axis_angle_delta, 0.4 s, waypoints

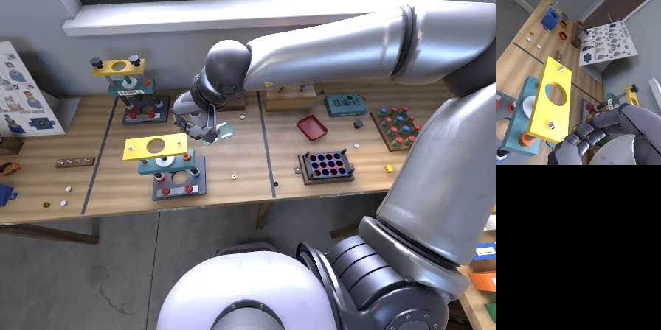R 396 84 256, 1 0 -100, 47 88 0, 27, tips 13 18 104, 21 57 105, 5 58 105, -8 36 49. Base. Head -6 63. Camera 113 -8 614, 45 -4 -89, -10 -99 0

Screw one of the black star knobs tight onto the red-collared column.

position: -0.4 0.2 0.7; rotation: -0.01 0.15 0.99 1.0; gripper: 1.3; thumb: 0.1 0.9 -0.2; index: -0.1 -0.6 -0.2; middle: 0.0 -0.2 -0.1; ring: 0.0 -0.1 0.1
base: 0.0 0.0 0.0
head: 0.1 -0.2
